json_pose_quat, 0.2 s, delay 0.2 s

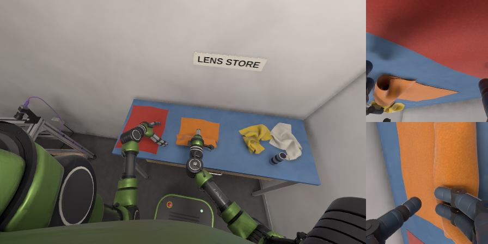R 487 -6 916, 69 0 -72, -72 -1 -69, 16, tips 0 -16 145, 12 18 146, -12 17 146. L 493 209 875, 29 -58 -76, 89 45 0, 126, tips 0 75 146, 12 -74 147, -12 -74 147. Base. Camera 99 12 1710, 51 9 -86, 17 -99 0
{"right": {"position": [0.487, -0.006, 0.916], "rotation": [0.262, -0.659, 0.654, -0.264], "gripper": 0.016, "thumb": [0.000, -0.016, 0.145], "index": [0.012, 0.018, 0.146], "middle": [-0.012, 0.017, 0.146]}, "left": {"position": [0.493, 0.209, 0.875], "rotation": [0.291, 0.492, 0.800, -0.182], "gripper": 0.126, "thumb": [0.000, 0.075, 0.146], "index": [0.012, -0.074, 0.147], "middle": [-0.012, -0.074, 0.147]}, "base": [0.000, 0.000, 0.000]}

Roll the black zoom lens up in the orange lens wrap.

{"right": {"position": [0.480, -0.005, 0.911], "rotation": [0.370, -0.609, 0.599, -0.365], "gripper": 0.013, "thumb": [0.000, -0.013, 0.145], "index": [0.012, 0.016, 0.146], "middle": [-0.012, 0.014, 0.146]}, "left": {"thumb": [0.000, 0.074, 0.146], "index": [0.012, -0.073, 0.147]}}
